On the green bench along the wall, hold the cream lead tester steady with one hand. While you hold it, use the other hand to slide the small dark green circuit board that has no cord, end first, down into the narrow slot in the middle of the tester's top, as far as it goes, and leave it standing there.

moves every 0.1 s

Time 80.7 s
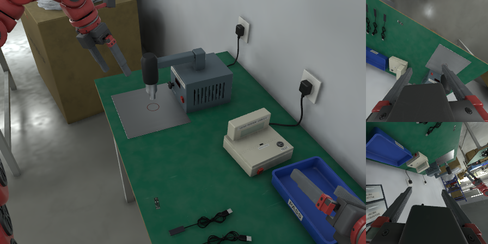C541 R550616342488542590410458507080e511596270 L448627447533594506423523559080e389579414

R498498499 L499499499500500500460
R499499499 L500502496498499501460
L504507492495496502460e504495504
L509512484492492503460e506489507
L514515478489489505470e513486506
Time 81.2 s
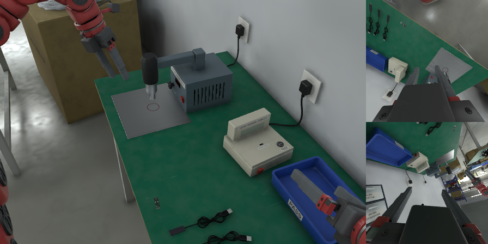C541 R550616342488542590410458507080e511596269 L450631444529596501419524553035e390577415

Re501499500 L517514472487486506500e520483504
Re500499500 L519512469486485507500e526481502
Re501500500 L520509465486484507500e529484499
L521505464486483507500
L522503459486483507500
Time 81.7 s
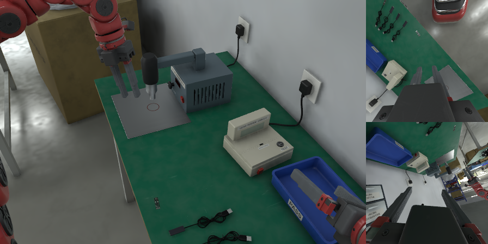C541 R550616342488542590410458507080e511596269 L459636429520597486406523526026e400571415

L522502457486484507500
L522503454486484506500
L521504451485485506500
L520507450485485506500e524502489
L518510448484486507500
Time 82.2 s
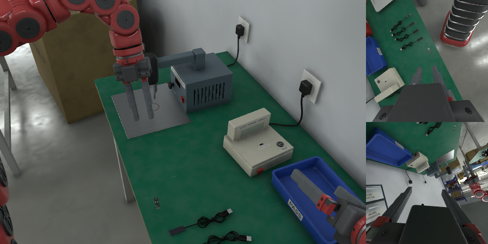C541 R550616342488542590410458508080e511596269 L469639408515594468401515498026e412571411

L516515449484486507500e521514490
Re501500501 L513520451484486508500e519522490
L510524458487488507500
L506528466490491506500
L503527477494495504500
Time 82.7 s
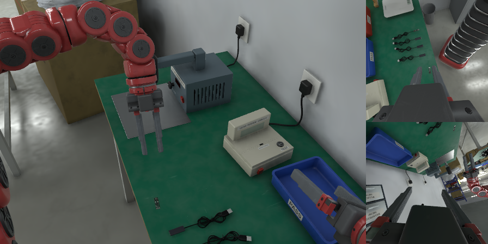C541 R550616342488542590410458508080e511596269 L474649389511587452402501479026e419578406

L500523486
L499515494
hold
L498502499
hold
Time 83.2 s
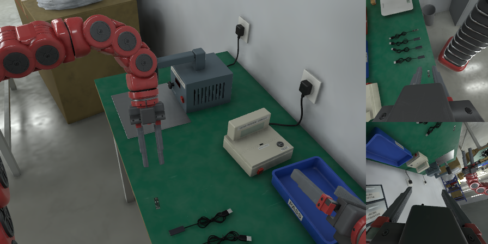C541 R550616342488542590410458507080e511596269 L474655387511587451403500478026e421583405

hold
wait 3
L497498499
L497497499
hold
hold
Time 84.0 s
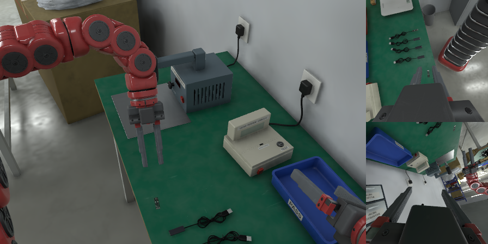C541 R550616342488542590410458507080e511596269 L474654386511587451403500478026e420583405

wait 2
R498502499 L499503499
R498508499e500509501 L499508499e501508500
R498516499e501517501 L498516499e501516500
R499523500e501524501 L498523499e501523500
R499528500e501528501 L498529500e501529500
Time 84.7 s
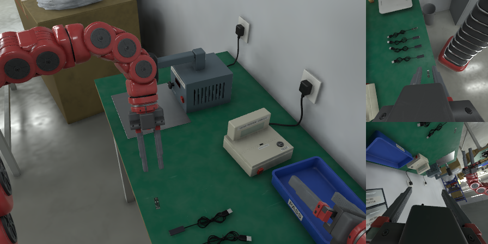C541 R550622342488542590410458507080e511601270 L474660386511587451403500478026e420587405

R498529500e500529501 L499530499e501530500
R498528499e500529501 L499528499e501530500
R498525499e501527501 L499525499e501528500
R498524499e501525501 L498524500e501527500
R498521500e501522500 L498521499e500523500
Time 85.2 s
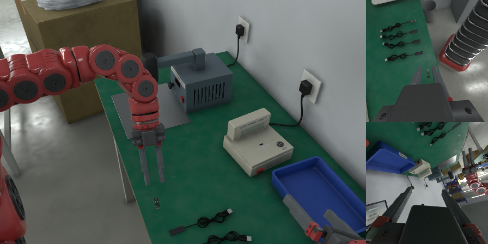C541 R550635342488542590410458507080e510614270 L474673386511587451403500478026e421600405

R499522500e501523500 L498522499e501524500
R499523499e501525500 L499524499e501526500
R499526499e501528501 L499526500e501529500
R498526500e501528501 L499526500e501528500
R498526500e501527501 L499526499e500528500
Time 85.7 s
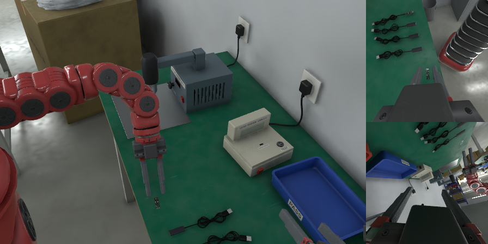C541 R550646342488542590410458508080e510626270 L474684387511587451403500478026e421612405

R498522500e501525500 L498523499e500526500
R499517499e502521499 L498517499e500522501
R499510499 L499509500
L499503500
hold
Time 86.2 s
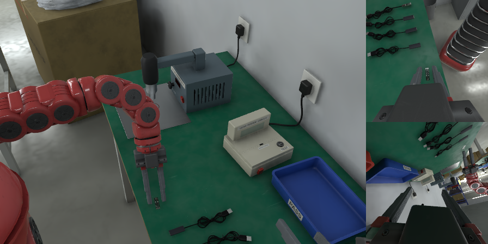C541 R550654342488542590410458507080e511634269 L474691386511587451403500478026e420619405

hold
hold
L499500499
L499502499
L499504498
L499505498
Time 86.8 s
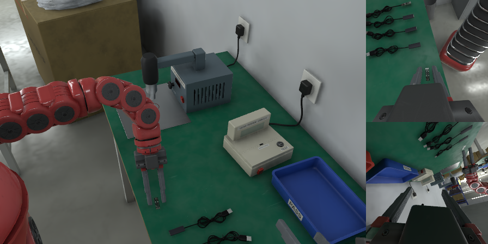C541 R550654342488542590410458507080e511634269 L474693386511587451403500478026e421620405

L500506497
L500506498
L500506498500499499500
L499505498
R498498500 L499505498
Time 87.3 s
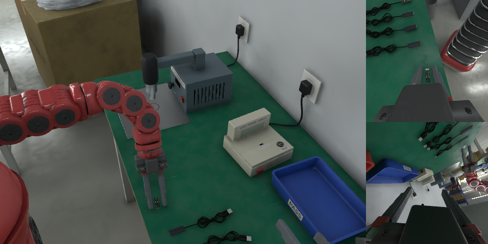C541 R550654342488542590410458507080e511634269 L474696385512587451403500477026e421622404

L499504499
L499503500
L499502500
L499501499
L499499499
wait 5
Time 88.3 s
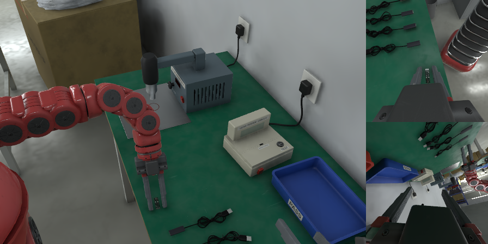C541 R550654342488542590410458507080e511634270 L474697385512587451403500477026e421623404

L499499500500500500474
hold
hold
hold
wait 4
L499488500
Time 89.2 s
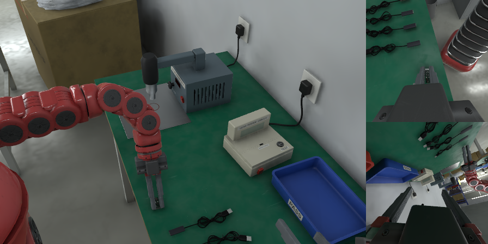C541 R550654342488542590410458507080e511634270 L474697386512587451403500477011e421623404

L499479501500498501500
L499474503500492503500
L498477504500485505500e491483502
Re501500501 L499479507499480506500e489490502
R499499501500500499500 L500480508499479506500e489490503
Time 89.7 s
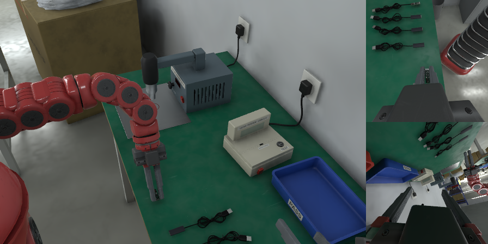C541 R550654342488542590410458507080e511634270 L474688387515587454407496463011e418617404

R501502510499499496500 L500483509499478506500e489494503
R504506522498498492500 L499484509498479506500
R506511538497497486500e504512538 L499485511498478506500e491498505
R507516551496496482500e502523556 L499486512498479505500e491501505
R507518559496496479500e499529569 L500487513498478505500e491504504
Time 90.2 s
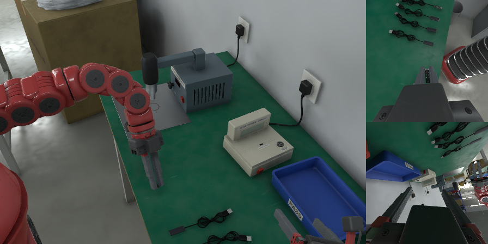C541 R552657354491546588404472505080e512637281 L475681392521588458426487434011e413614406

R504519562496496479500e494526572 L500487515497478505500
R500519561496497479500e489526575 L499488516497478505500
R497520561495497479500e484523575 L499488517497479504500e495496507
R493520560495497479500 L499489517497479504500
R490520560494497479460 L499490517496479504500
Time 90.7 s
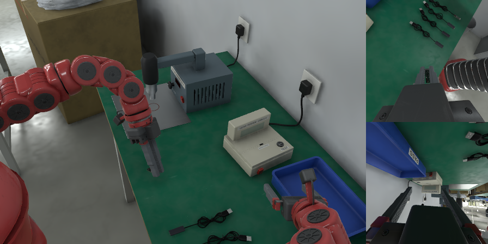C541 R553667381501554584400503500080e508647313 L475676399528588462452479415011e409613408

R485520559494496479460 L500490518496478504500
R482519558494496478460 L500490518496478504500e495498507
R477519555494496478460 L500491519496478503500
R474518551493496478465 L500492520496478503500
R471517546493496478500 L499492521496478503500
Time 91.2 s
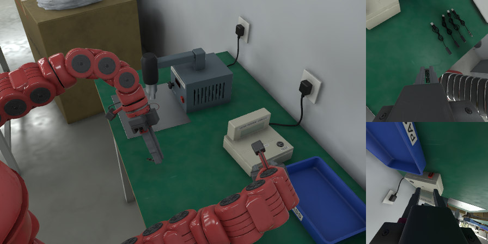C541 R546676406514560579406534491026e492654340 L476673408534588467485471406011e406611411

R469516542492496478500 L499492521495478503500
R467514538492496478500e451522538 L500492521495479502500e496507508
R465512535492496478500e450522532 L499493521495479502500
R465510530493496478500 L500494521494479502500
R464508527493495478500 L499494522494478502500
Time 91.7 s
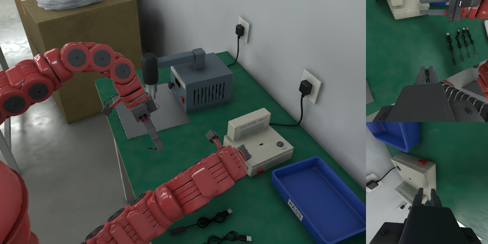C541 R532684423529562573423560479020e470662357 L476670418540587473518463409011e404611414

R465505522493496478500 L500494522494478502500
R464503520493496478500 L500494521494478501500
R464502516492496479500 L499494521494479501500
R465499514493495479500 L499493521493479501500
R465497511493495479500 L500493522493479500500
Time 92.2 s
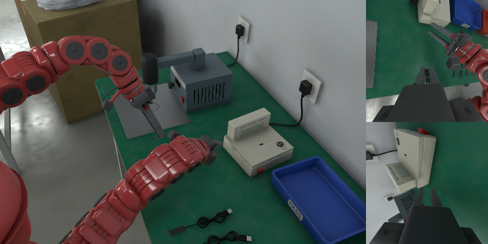C541 R517685432543559568447578466020e450669363 L477668427546586478547456424011e402607417

R465494509494495479500 L500493521493479500500
R466490507494495478500 L500494520493479500500
R466489505494495479500 L499493520492479500500
R467487504494495479500 L500493520492479500500
R467485503495495478500 L500492520492479500500
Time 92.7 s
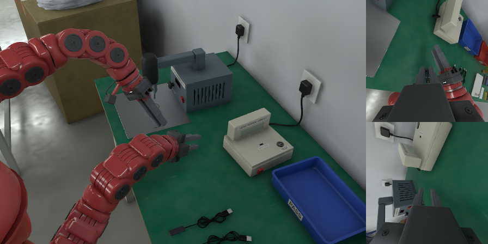C541 R502682436556550566478586454020e434675361 L477666437552584484568448449011e401602420

R467482502495495478500e482510493 L500492519492479499500e498534508
R468480501495496478500e478512490 L500493518491479499500e496543509
R468477501496496478500e486508495 L498494521491478498500e495539509
R468477500496496478500e480511490 L496496524490476498500e495520507
R468474499497495478500e483509490 L498493517492481498500
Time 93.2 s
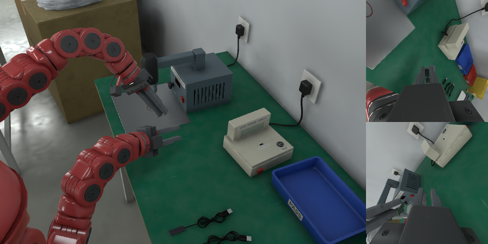C541 R487673437565535567510584446020e424680356 L477663446557582489579442480011e399611423

R469474498497495478500 L500492511493485499500
R470472499497496478500 L499493508495489499500
R472472500497496478500 L500496505496492499500
R476475501497497481500
R482478502498497484500
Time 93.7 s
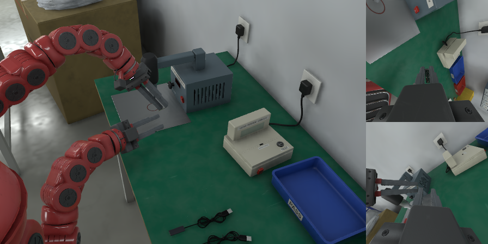C541 R474662437569517570540572443020e419683352 L478661450560580493580440499011e398609424

R491483505499498488500
R498488507500499492500
R501493506
hold
hold
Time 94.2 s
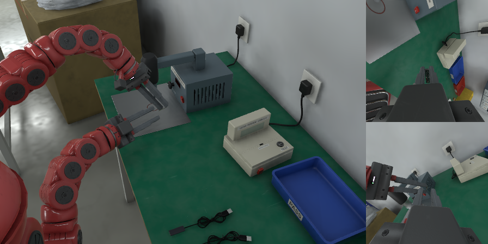C541 R472657440570509571549566443020e419683353 L478661450560580493580440499011e398609424

hold
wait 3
R500498498 L501499498
hold
hold
hold
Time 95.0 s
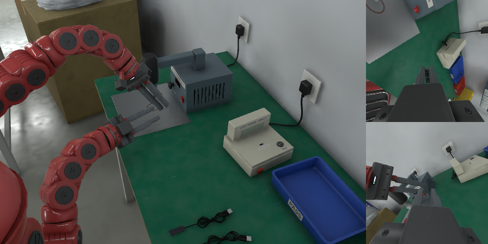C541 R472657439570509571549566443020e419683353 L478661450560580493580440499011e398609423

R504499503
R509500508500500499500
R512501510
R510501508
R506501505
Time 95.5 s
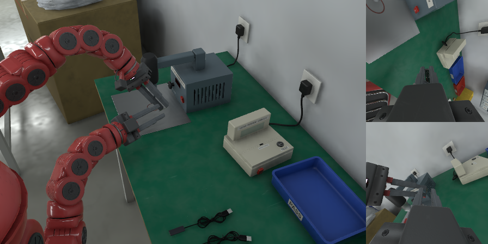C541 R476658443570509571549566443020e422683356 L478661450560580493580440499011e398609423

R502500502501499500500
R500499500
hold
hold
R500499499500500500480
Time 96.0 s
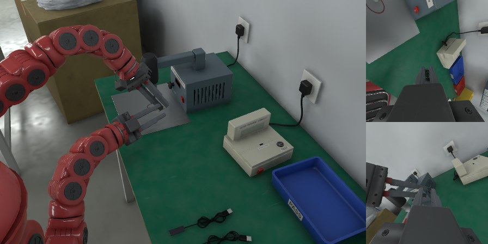C541 R476658443569508571550567444020e422683356 L478661450560580493580440499011e398609423

hold
hold
hold
L499498499500500500517
hold
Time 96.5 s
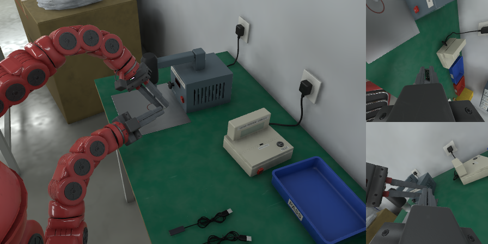C541 R476658443569508572550567444001e422683356 L478661450560580493580440499019e398609423

hold
hold
L499498499
L495493499
L491488500
L487484500
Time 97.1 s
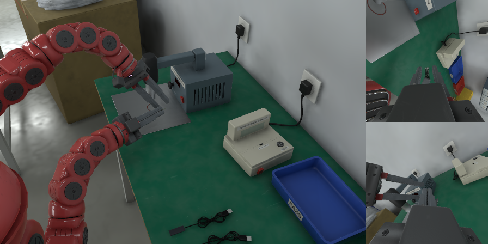C541 R476658443569508571550567444001e422683356 L476658450560580493580440499028e397609424

L487484500
L491488499
hold
hold
hold
R503500496497501500500 L500494499503501499500
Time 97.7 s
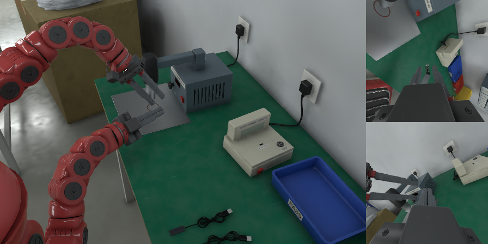C541 R476658443569508571550567444001e422683356 L474655450560580493580440499028e394608424

R508501493493501501500 L501490499506503497500
R517501489487501501500 L504485499511506494500
R525500487484501502500 L509485497515508493500
R533499486481501503500 L516486496517509492500
R538498487481501503500 L522490494518509492534
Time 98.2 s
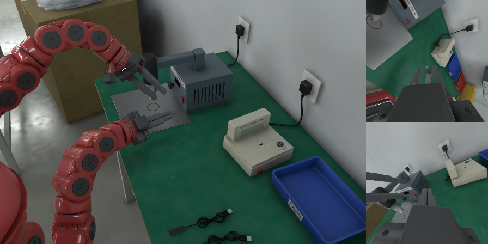C541 R485659439570523567547556432001e428678358 L477650450566575500574435482028e393612421

R544498488481500503500 L528494494518508491500
R548498489481500503500 L533498492519508492500
R552498489481499504500 L536503490519507492500e516519480
R554498490481499504500 L539506490520507493500e523525478
R555500491481498504500 L541509490520506493500e529534474
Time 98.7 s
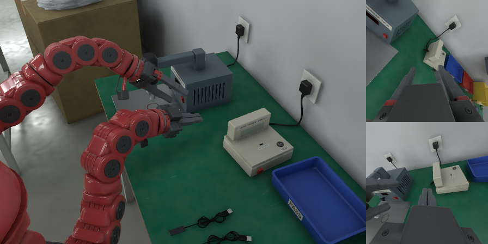C541 R506659434568545558545536419001e447666366 L491650447575565511562436455062e399619413

R555500492481498504500 L543512490521506494500e533535474
R554503493481497505500 L543516491521505494500e528529477
R554504495482497505500 L543518491521505495500e524519482
R552508497482497505500 L541519492521504495500
R550513498482496506500 L539519493521504496500
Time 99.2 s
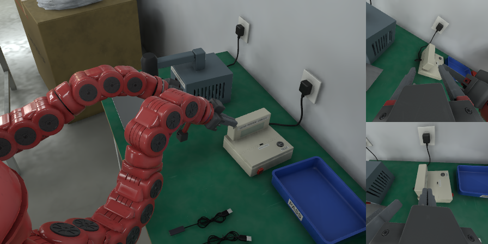C541 R531661432561565544547515413001e469651373 L510657443582553523552449431062e411630403

R546516499482496506500 L536520495521503496500
R541519501484495506500 L532519497521503496500
R533523503488496504500 L526516498519502497500
R526522505493498502500 L519513499516501497500
R517520505 L513512500511500498500
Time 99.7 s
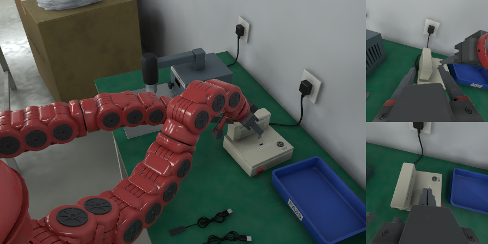C541 R549670432553579531551500414001e484639377 L525665441586540533546469417062e420632400

R510515505500500500500 L509509501507500499500
R504509504 L504506502
L501502500
hold
R498499500
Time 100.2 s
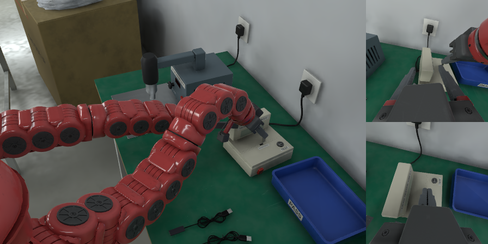C541 R552675433553579531551500414001e486640378 L528668442586537535546474415062e423632399

hold
hold
hold
L497498498
R498498501 L497497498
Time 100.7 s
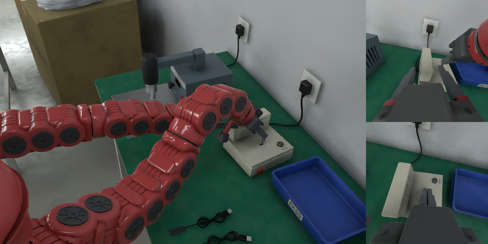C541 R552675434553579531551500414001e486640377 L527668442586537535546474415062e423632399

hold
hold
hold
R499498499 L500504500501500499500
L504509501
L507513501
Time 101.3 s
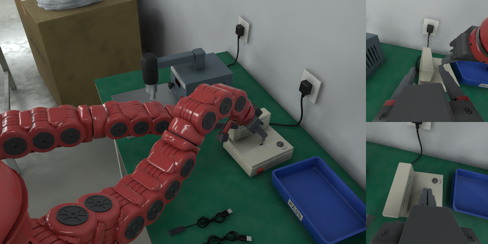C541 R552675434553579531551500414001e485640378 L528670442586537535546474415062e424634399

L508512500
L506511499
L504509499
L502503499501500499500
hold
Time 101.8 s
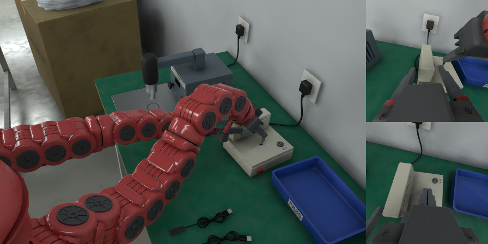C541 R552675434553579531551500414001e485640378 L532674443586536535545474415062e428641397

hold
L498499497500500500493
R499498500
hold
L497499498500500500493
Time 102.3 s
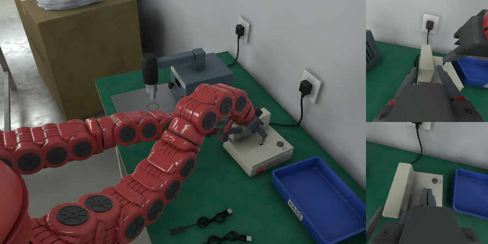C541 R552675434553579531551500414001e485640378 L532675443587536535545475414055e428642396

hold
L497498499500500500493
hold
L498498499500500500493
hold
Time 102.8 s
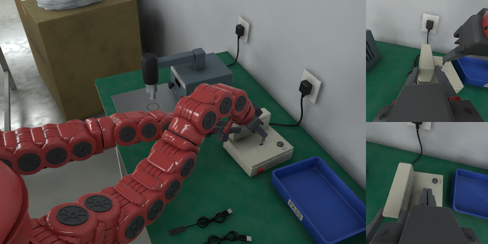C541 R552675434553579531551500414001e485640378 L532675443587536535545475414044e428642396

hold
R499499499 L498498498499500499504
hold
hold
hold
